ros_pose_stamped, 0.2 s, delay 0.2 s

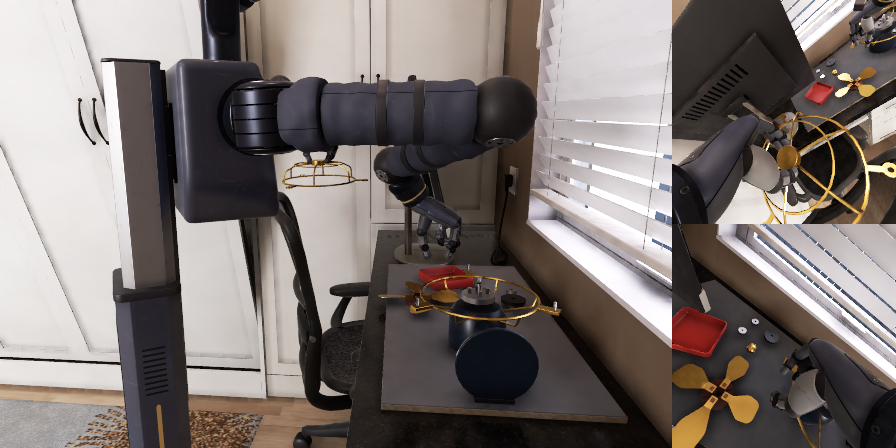R 485 -141 158, 5 9 -99, 90 -43 0, 16, tips 15 24 124, 15 67 125, 6 44 74, -10 40 66, -21 39 59. L 405 323 326, -1 0 -100, -87 49 1, 33, tips 15 -24 124, 23 -71 126, 7 -72 125, -10 -43 56, -22 -42 51. Base. Camera -117 -932 454, 41 89 -23, 91 -42 -2
right_pose: {position: {x: 0.4849, y: -0.1412, z: 0.1583}, orientation: {x: -0.844, y: -0.534, z: -0.044, w: 0.026}}
right_gripper: {position: 0.0165}
right_thumb: {thumb_x: 0.0152, thumb_y: 0.0238, thumb_z: 0.1243}
right_index: {index_x: 0.0153, index_y: 0.0667, index_z: 0.1253}
right_middle: {middle_x: 0.0065, middle_y: 0.0438, middle_z: 0.0738}
right_ring: {ring_x: -0.0098, ring_y: 0.0400, ring_z: 0.0659}
right_little: {little_x: -0.0210, little_y: 0.0391, little_z: 0.0594}
left_pose: {position: {x: 0.4051, y: 0.3226, z: 0.3263}, orientation: {x: 0.504, y: -0.864, z: -0.003, w: 0.001}}
left_gripper: {position: 0.0330}
left_thumb: {thumb_x: 0.0151, thumb_y: -0.0236, thumb_z: 0.1243}
left_index: {index_x: 0.0227, index_y: -0.0714, index_z: 0.1256}
left_middle: {middle_x: 0.0067, middle_y: -0.0719, middle_z: 0.1252}
left_ring: {ring_x: -0.0099, ring_y: -0.0432, ring_z: 0.0559}
left_little: {little_x: -0.0218, little_y: -0.0417, little_z: 0.0511}
base: {forward: 0.0000, left: 0.0000, turn_left: 0.000}

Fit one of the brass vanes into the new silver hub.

right_pose: {position: {x: 0.4936, y: -0.0710, z: 0.0922}, orientation: {x: -0.848, y: -0.529, z: 0.017, w: -0.010}}
right_gripper: {position: 0.0152}
right_thumb: {thumb_x: 0.0153, thumb_y: 0.0253, thumb_z: 0.1243}
right_index: {index_x: 0.0154, index_y: 0.0677, index_z: 0.1252}
right_middle: {middle_x: 0.0065, middle_y: 0.0437, middle_z: 0.0746}
right_ring: {ring_x: -0.0103, ring_y: 0.0400, ring_z: 0.0661}
right_little: {little_x: -0.0211, little_y: 0.0391, little_z: 0.0602}
left_pose: {position: {x: 0.4043, y: 0.3216, z: 0.3258}, orientation: {x: 0.504, y: -0.864, z: -0.003, w: 0.001}}
left_gripper: {position: 0.0181}
left_thumb: {thumb_x: 0.0172, thumb_y: -0.0431, thumb_z: 0.1193}
left_index: {index_x: 0.0237, index_y: -0.0617, index_z: 0.1235}
left_middle: {middle_x: 0.0047, middle_y: -0.0617, middle_z: 0.1212}
left_ring: {ring_x: -0.0100, ring_y: -0.0434, ring_z: 0.0557}
left_little: {little_x: -0.0214, little_y: -0.0417, little_z: 0.0511}
